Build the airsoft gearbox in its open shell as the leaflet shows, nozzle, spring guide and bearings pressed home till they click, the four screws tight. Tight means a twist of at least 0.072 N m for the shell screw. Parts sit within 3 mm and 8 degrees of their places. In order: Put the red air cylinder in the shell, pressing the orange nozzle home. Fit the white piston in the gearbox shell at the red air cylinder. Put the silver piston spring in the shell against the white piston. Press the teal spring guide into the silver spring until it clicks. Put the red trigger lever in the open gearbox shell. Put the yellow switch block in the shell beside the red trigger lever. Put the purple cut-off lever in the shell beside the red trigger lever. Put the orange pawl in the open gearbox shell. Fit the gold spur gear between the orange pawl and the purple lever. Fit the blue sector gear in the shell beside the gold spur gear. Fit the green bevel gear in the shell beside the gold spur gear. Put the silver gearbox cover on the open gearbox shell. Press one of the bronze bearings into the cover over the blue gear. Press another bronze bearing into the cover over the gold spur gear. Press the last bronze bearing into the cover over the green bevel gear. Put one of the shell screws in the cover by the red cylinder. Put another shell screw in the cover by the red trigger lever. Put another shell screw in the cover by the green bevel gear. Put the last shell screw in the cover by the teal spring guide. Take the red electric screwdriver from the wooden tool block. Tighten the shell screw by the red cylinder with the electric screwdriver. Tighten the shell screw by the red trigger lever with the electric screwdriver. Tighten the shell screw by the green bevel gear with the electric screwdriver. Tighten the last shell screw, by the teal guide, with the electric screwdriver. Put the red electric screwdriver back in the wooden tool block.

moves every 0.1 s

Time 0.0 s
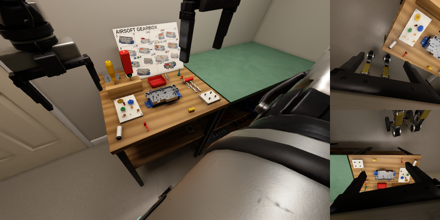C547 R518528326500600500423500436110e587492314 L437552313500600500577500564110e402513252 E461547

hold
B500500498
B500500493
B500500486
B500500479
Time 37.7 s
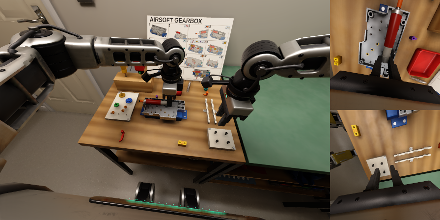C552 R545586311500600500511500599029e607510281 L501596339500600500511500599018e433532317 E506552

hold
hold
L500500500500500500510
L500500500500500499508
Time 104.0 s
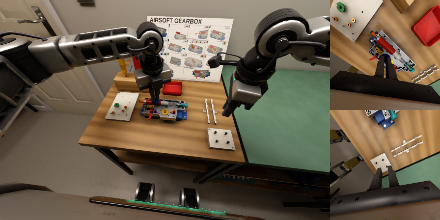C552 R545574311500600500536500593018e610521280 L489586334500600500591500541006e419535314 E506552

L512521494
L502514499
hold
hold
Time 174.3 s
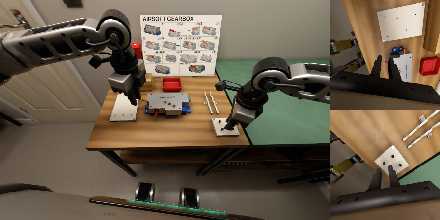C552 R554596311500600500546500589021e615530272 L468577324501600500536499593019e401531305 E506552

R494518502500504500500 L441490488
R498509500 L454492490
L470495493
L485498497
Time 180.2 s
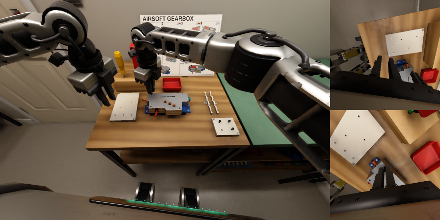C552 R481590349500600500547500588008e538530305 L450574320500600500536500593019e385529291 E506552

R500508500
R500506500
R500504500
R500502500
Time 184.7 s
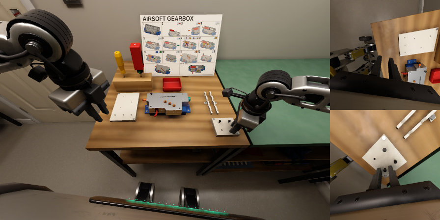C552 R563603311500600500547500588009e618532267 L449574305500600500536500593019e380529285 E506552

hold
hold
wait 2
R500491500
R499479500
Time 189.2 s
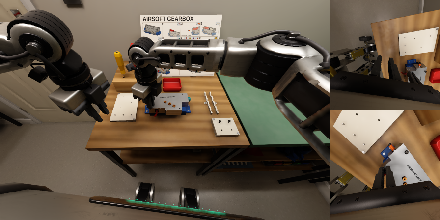C552 R482592331500600500547500588008e549530307 L449574305500600500536500593019e380529285 E506552

R500500501
hold
hold
R500500501500500500510
R500500501500500500508
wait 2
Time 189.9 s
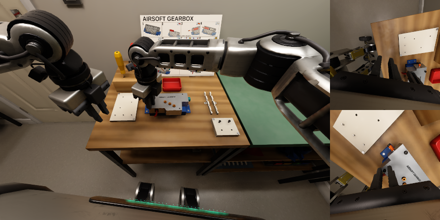C552 R482592332500600500548500588016e549530307 L449574305500600500536500593019e380529285 E506552

hold
hold
R501490500
R506481499500500500505
R526481496
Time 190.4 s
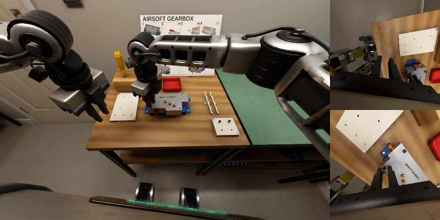C552 R483589331500600500547500588018e550528307 L449574305500600500536500593019e380529285 E506552

R547487493
R562493492
R566498491
R567502490
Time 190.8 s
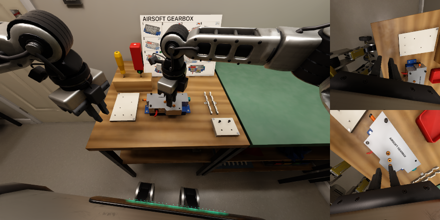C552 R506585329500600500548500588021e574526304 L449574305500600500536500593019e380529285 E506552

R567503489
R567504489
R567506490
R567507490e548499461
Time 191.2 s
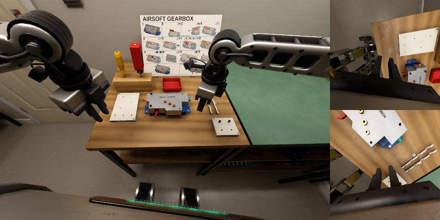C552 R534586324500600500548500588021e598526291 L449574305500600500536500593019e380529285 E506552

R565509490
R560515491
R553522492
R534526495
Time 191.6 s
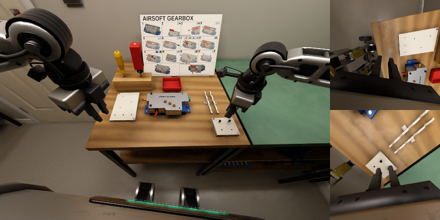C552 R559592321499600500547500588021e614528274 L449573305500600500536500593019e380529285 E506552

R514523498
R502514500
R500505500
hold
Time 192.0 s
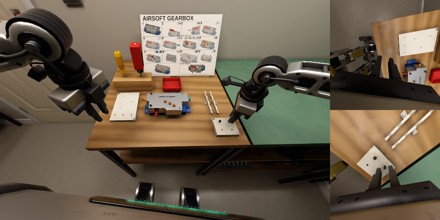C552 R563599320500600500547500588021e615530272 L449573305500600500536500593019e380529285 E506552

hold
hold
R500504500
R500507500
R500509500
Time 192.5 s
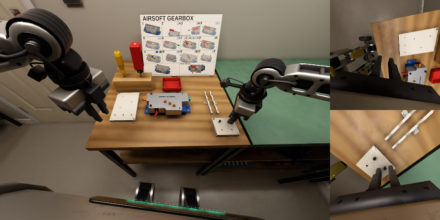C552 R563601320500600500547500588021e615531272 L449573305500600500536500593019e380529285 E506552

R499508500
R500506500
hold
hold
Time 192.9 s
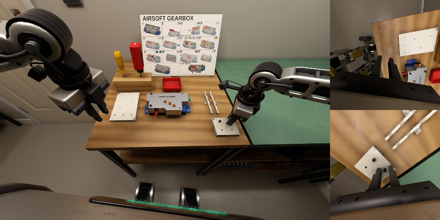C552 R563603320500600500547500588021e615532273 L449573305500600500536500593019e380529285 E506552

R500499500500500500479
hold
hold
hold
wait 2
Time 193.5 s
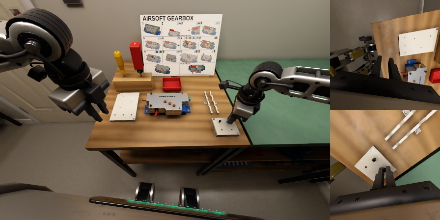C552 R563602320500600500547500588008e615532273 L449573305500600500536500593019e380529285 E506552

R500491500
R497480501
R483471503
R466469506e484487524
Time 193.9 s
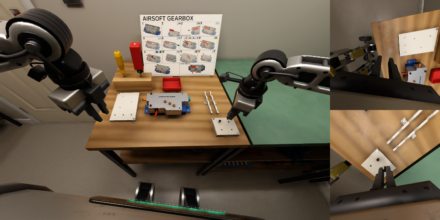C552 R558593321500600500547500588008e614530274 L449573305500600500536500593019e380529285 E506552

R451476509e473489535
R442486511e464493540
R437491511e457495541
R437491512
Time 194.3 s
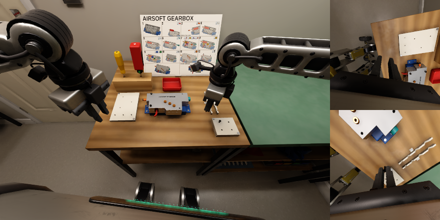C552 R534587325501600499547500588008e599526290 L449574305500600500536500593019e380529285 E506552

R438491511
R443493510
R458498507
R475503504
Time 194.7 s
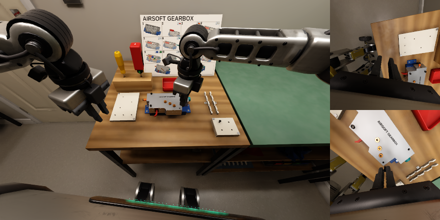C552 R513585329501600499547500588008e580525301 L449574305500600500536500593019e380529285 E506552

R490504502
hold
R500501500
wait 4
R500501500
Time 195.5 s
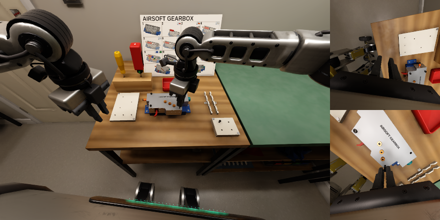C552 R511586329500600500547500588008e578526302 L449574305500600500536500593019e380529285 E506552

R500503501
R500504501
R500504500
R500504500
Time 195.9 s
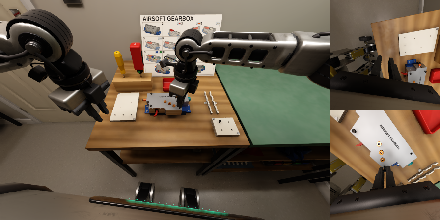C552 R511588329500600500547500588008e578527302 L449574305500600500536500593019e380529285 E506552

R500504500
hold
R500501500
hold
hold
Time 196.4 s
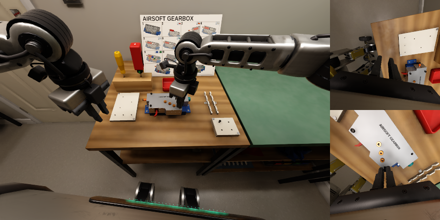C552 R511589329500600500547500588008e578527302 L449574305500600500536500593019e380529285 E506552

R500504500
R500507500
R500508500
R500506500
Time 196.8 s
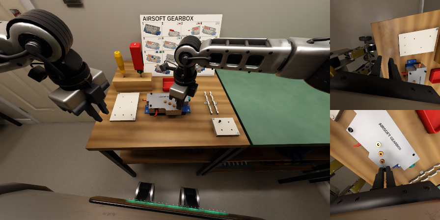C552 R511591329500600500547500588008e578528302 L449574305500600500536500593019e380529285 E506552

R500504500
R500502500
hold
hold
hold
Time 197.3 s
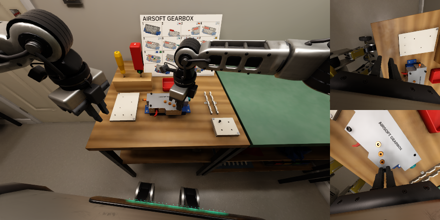C552 R511592329500600500547500588008e578529302 L449574305500600500536500593019e380529285 E506552

R500500501500500500510
R500500501500500500508
hold
hold
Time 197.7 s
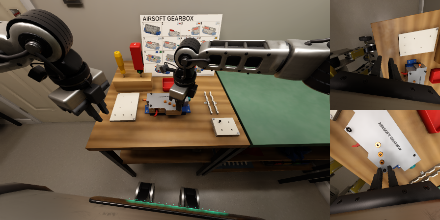C552 R511592329500600500547500588016e577529302 L449574305500600500536500593019e380529285 E506552

hold
hold
R503493499500500500505
R510488498
R528495494
